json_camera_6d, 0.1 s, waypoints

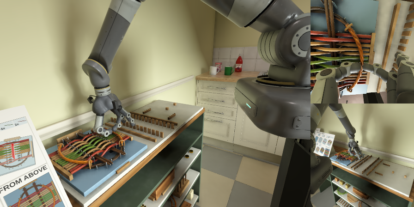R -185 121 718, 10 91 39, 55 -38 74, 4, tips 0 -16 158, 30 99 175, 0 11 160, -30 97 176. Base. Camera 390, -4 -95 -31
{"arm": {"position": [-0.185, 0.121, 0.718], "rotation": [-0.827, -0.143, 0.543, 0.553, -0.379, 0.742], "gripper": 0.004, "thumb": [0.000, -0.016, 0.158], "index": [0.030, 0.099, 0.175], "middle": [0.000, 0.011, 0.160], "ring": [-0.030, 0.097, 0.176]}, "base": [0.000, 0.000, 0.000]}

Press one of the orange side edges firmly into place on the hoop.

{"arm": {"position": [-0.185, 0.124, 0.718], "rotation": [-0.834, -0.144, 0.533, 0.544, -0.379, 0.748], "gripper": 0.007, "thumb": [0.000, -0.018, 0.158], "index": [0.030, 0.099, 0.175], "middle": [0.000, 0.013, 0.160], "ring": [-0.030, 0.098, 0.176]}, "base": [0.000, 0.000, 0.000]}
